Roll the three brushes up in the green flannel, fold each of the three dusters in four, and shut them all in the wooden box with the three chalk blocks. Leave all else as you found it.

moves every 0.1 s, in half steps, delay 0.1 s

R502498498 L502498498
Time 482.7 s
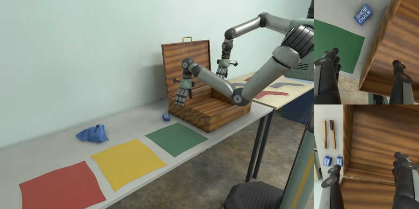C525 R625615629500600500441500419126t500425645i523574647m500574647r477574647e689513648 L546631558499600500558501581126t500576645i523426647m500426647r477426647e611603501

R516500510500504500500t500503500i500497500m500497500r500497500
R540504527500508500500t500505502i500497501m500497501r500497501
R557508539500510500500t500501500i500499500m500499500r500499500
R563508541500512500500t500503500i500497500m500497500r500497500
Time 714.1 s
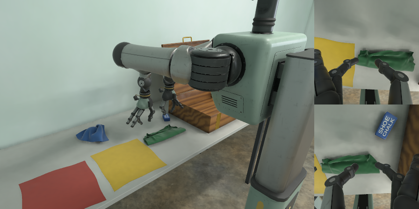C525 R520646543500600500581500559041t500470645i523603629m500529646r477602630e587544544 L482645512500600499577500564039t500529645i523398629m500473647r477398629e469541446

R500500476500530500500t500498500m500501500 L463494459
R500500476500530500500t500495500m500504500 L463494461
R500500478500530500500t500498500m500502500 L465492460
R500500478500528500500t500495500m500505500e490498494 L467494460
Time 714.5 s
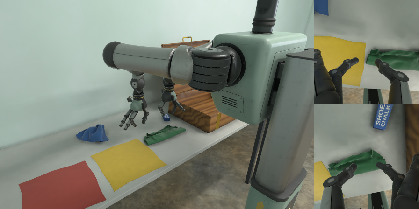C525 R519646538500600500591500541047t500467645i523603629m500531646r477602630e587545544 L475644504500600500577500564039t500529645i523398629m500473647r477398629e464540439

R500500478500528500500t500498500m500502500e484486492 L467494460
R500500478500530500500t500495500m500504500 L465494460
R502500478500530500500t500498500m500501500 L465492460
R502502478500530500500t500495500m500505500 L465494458
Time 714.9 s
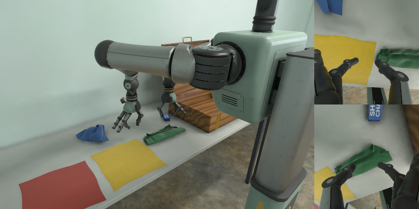C525 R519646533500600500598500518055t500463645i523603629m500536646r477602630e585545543 L466643495500600500577500564039t500529645i523398629m500473647r477398629e458537429

R500498480500530500500t500498500m500502500 L465492460
R502500478500530500500t500495500m500505500 L465494460
R502500478500526500500t500493500m500507500 L469494464
R502500486500516500500t500490500m500509500 L482494476
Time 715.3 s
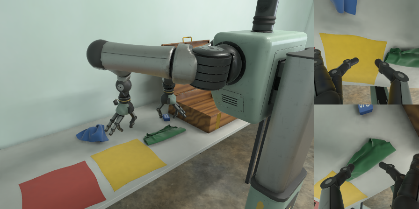C525 R518647530500600500600500498060t500460645i523603629m500538646r477602630e585547543 L459642488500600500577499564039t500529645i523398629m500473647r477398629e455536422

Rt500492500
R502498500 L502498500
hold
hold
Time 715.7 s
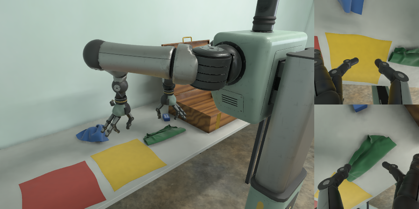C525 R518647528500600500600500490078t500451645i523603629m500547646r477602630e584547542 L457642485501600500577500564039t500529645i523398629m500473647r477398629e454536420

hold
hold
R504498500
hold
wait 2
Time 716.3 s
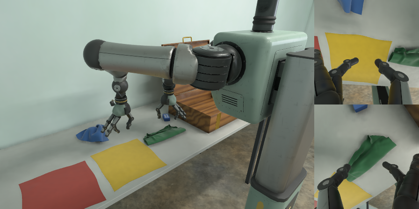C525 R518647528500600500600500491078t500451645i523603629m500547646r477602630e584547542 L457642485501600500577500564039t500529645i523398629m500473647r477398629e454536420

Rt500498501i500498502m500502501r500500501
Rt500492502i500492507m500508502r500493505
Rt500485503i500483513m500513502r500483512
Rt500477500i500479514m500521500r500477514
Rt500483500i500482511m500515500r500479512
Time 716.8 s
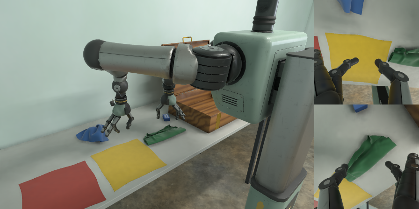C525 R518647528500600500600500491105t500438647i523589640m500561648r477588640e584547542 L457642485501600500577500564039t500529645i523398629m500473647r477398629e454536420

Rt500490499i500487507m500512499
Rt500492498i500491504m500507499
Rt500496498i500494502m500504499
Rr500499500
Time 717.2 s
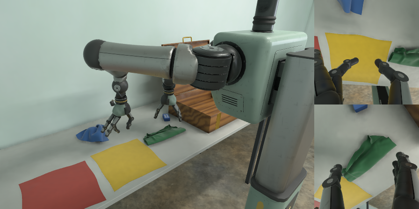C525 R518647528500600500600500491126t500426646i523576646m500573647r477575647e584547542 L457642485501600500577500564039t500529645i523398629m500473647r477398629e454536420

R502500496500506500500t500502499i500495500m500497499r500496500
R502504490500518500500t500504502i500497501m500498501r500497501
R500508486500526500500t500501500i500500499m500500499r500499500
R498510484500528500500t500503500i500498500m500498500r500498500e490500492
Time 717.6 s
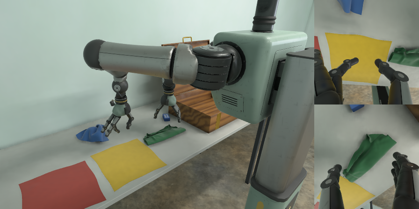C525 R518647527500600500598500482126t500427646i523571647m500572647r477572647e584548542 L457642485501600500577500564039t500529645i523398629m500473647r477398629e454536420

R498508484500528500500t500505499i500497499m500494499r500494499e488494492 L502498500
R498508486500528500500t500503499i500496500m500496500r500497499e488502492
R500510486498528500500t500505499i500494499m500494499r500495499
R500508486500528500500t500506500m500495500r500496500
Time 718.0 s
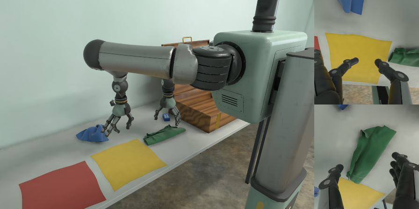C525 R517650523500600499591499459117t500432645i523567647m500566647r477567647e582549541 L457642485501600500577500564039t500529645i523398629m500473647r477398629e454536420

R500508486500528500500t500509500i500494500m500493500r500492500
R498508484500526500500t500509500i500495500m500495500r500495500
R498508484500528500500t500508499i500492500m500495500r500493500
R498508486500528500500t500506499i500495500m500495500r500495500
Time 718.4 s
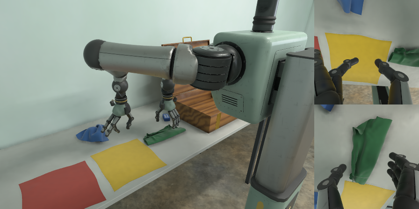C525 R516652520501600500583499444102t500441645i523561647m500560647r477560647e581552540 L457642485501600500577500564039t500529645i523398629m500473647r477398629e454536420

R500508486500528500500t500506500i500493500m500493500r500493500
R500508486500526502500t500506500i500494500m500495500
R498508484500526502500t500506500i500492500m500493500r500493500
R498508486500528500500t500506500
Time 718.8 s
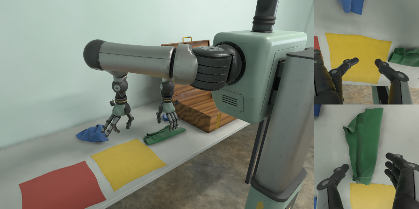C525 R515654518500600500569500428089t500447645i523553646m500553646r477553647e580555539 L457642485501600500577500564039t500529645i523398629m500473647r477398629e454536420

R500506488500522500500t500506500i500494500m500495500r500495500
R502502494500510500500t500499500i500495500m500495500r500495500
Rt500500499
Rt500501500m500497500
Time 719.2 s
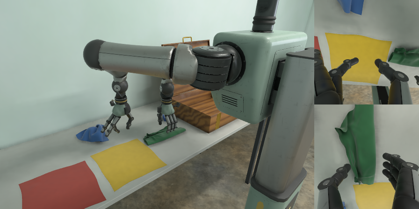C525 R515655516500600500559500419079t500450645i523545646m500546646r477546646e579557537 L457642485501600500577500564039t500529645i523398629m500473647r477398629e454536420

Rt500503500
Ri500498500m500497500r500497500
Rt500501500i500500501m500499500r500499500
Rt500501500i500499500m500499500r500499500
Rt500501500i500501500m500501500r500501500
R502504498t500503500i500498500m500499500r500499500
R502514498i500499500m500498500r500498500
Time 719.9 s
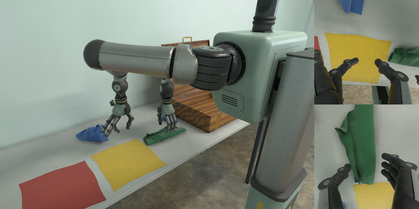C525 R515656516500600500559500420074t500453645i523544647m500545646r477544646e579557537 L457642485501600500577500564039t500529645i523398629m500473647r477398629e454536420

R504522498t500508500i500496500m500495500r500495500
R504524498t500502500i500497500m500497500r500497500
R504524496t500504500i500496500m500496500r500497500
R504524496t500505500i500497500m500497500r500497500
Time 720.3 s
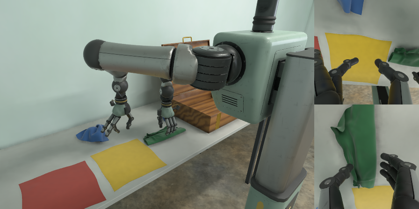C525 R515660515500600500559499420066t500457645i523542647m500541646r477541646e579560536 L457642485501600500577500564039t500529645i523398629m500473647r477398629e454536420

R504522498t500501500i500499500m500499500r500499500
R504522498
R504516498t500507499i500496500m500496500r500496500
R502508498t500501500i500499500m500499500r500499500
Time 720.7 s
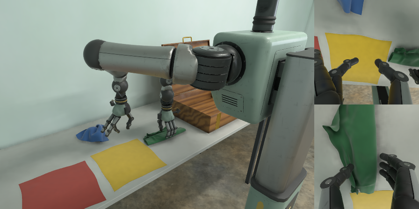C525 R515666515500600500560499420063t500459645i523540647m500539646r477540647e579563535 L457642485501600500577500564039t500529645i523398629m500473647r477398629e454536420

Rt500503500i500498500m500498500r500498500
Rt500499500
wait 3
R502502500
R502504500
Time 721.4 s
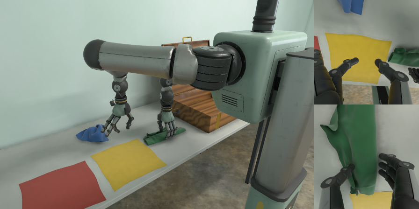C525 R515667515500600500559500420059t500461645i523538647m500538647r477538647e578563535 L457642485501600500577500564039t500529645i523398629m500473647r477398629e454536420

R504506500
R504504500
R504504500
R502506500
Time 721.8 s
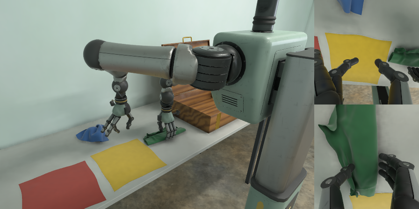C525 R515668515500600500559500420059t500461645i523538647m500538647r477538647e578564534 L457642485501600500577500564039t500529645i523398629m500473647r477398629e454536420

R502506498
R504504498
R504504500
R504504500
